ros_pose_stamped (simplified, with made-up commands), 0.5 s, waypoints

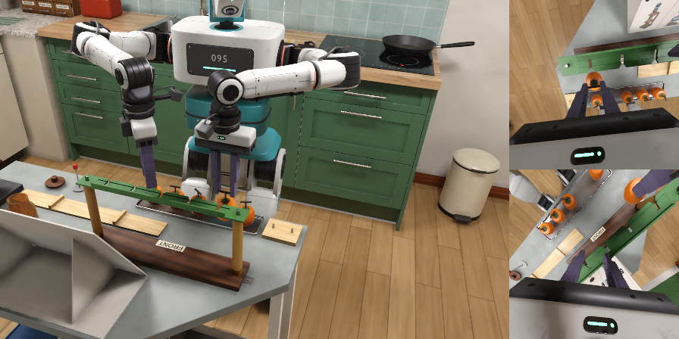R 542 -59 240, -2 2 -100, 84 54 -1, 46. L 521 124 222, -1 0 -100, -8 -100 0, 30. Base. Camera 1328 354 806, -83 -17 -53, -22 98 3
right_pose: {position: {x: 0.5424, y: -0.0588, z: 0.2400}, orientation: {x: -0.479, y: -0.878, z: -0.002, w: 0.014}}
right_gripper: {position: 0.0456}
left_pose: {position: {x: 0.5213, y: 0.1244, z: 0.2225}, orientation: {x: 0.999, y: -0.040, z: -0.003, w: 0.001}}
left_gripper: {position: 0.0296}
base: {forward: 0.0000, left: 0.0000, turn_left: 0.000}

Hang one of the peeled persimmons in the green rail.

right_pose: {position: {x: 0.5160, y: -0.0944, z: 0.2389}, orientation: {x: -0.210, y: -0.978, z: 0.004, w: 0.009}}
left_pose: {position: {x: 0.5335, y: 0.1231, z: 0.2230}, orientation: {x: 0.999, y: -0.043, z: -0.001, w: 0.000}}
left_gripper: {position: 0.0268}
